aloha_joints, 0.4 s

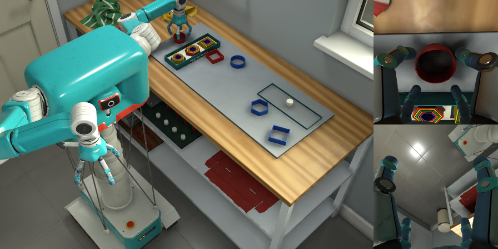R joints 108 66 -70 96 -64 105 148, 431 -241 387, 0 0 -100, 0 100 0, 126, tips 0 -73 123, 72 0 123, 0 72 123, -72 0 123. L joints -60 23 79 88 -116 99 51, -235 671 56, 0 0 -100, -66 75 0, 76, tips 0 45 123, 45 0 123, 0 -45 123, -45 0 123. Torso joints 416. Base. Camera 1206 -560 1459, -50 44 -75, 67 74 -2
[-1.042, 0.402, 1.374, 1.540, -2.016, 1.729, 0.885, 0.60, 0.000, 0.045, 0.123, 0.045, 0.000, 0.123, 0.000, -0.045, 0.123, -0.045, 0.000, 0.123, 1.889, 1.158, -1.230, 1.680, -1.110, 1.840, 2.581, 1.00, 0.000, -0.073, 0.123, 0.072, 0.000, 0.123, 0.000, 0.072, 0.123, -0.072, 0.000, 0.123, 0.416, 0.000, 0.000, 0.000]

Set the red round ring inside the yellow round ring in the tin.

[-1.023, 0.391, 1.347, 1.524, -2.038, 1.696, 0.875, 0.53, 0.000, 0.040, 0.123, 0.040, 0.000, 0.123, 0.000, -0.040, 0.123, -0.040, 0.000, 0.123, 1.889, 1.158, -1.230, 1.680, -1.110, 1.840, 2.581, 1.00, 0.000, -0.073, 0.123, 0.072, 0.000, 0.123, 0.000, 0.072, 0.123, -0.072, 0.000, 0.123, 0.416, 0.000, 0.000, 0.000]
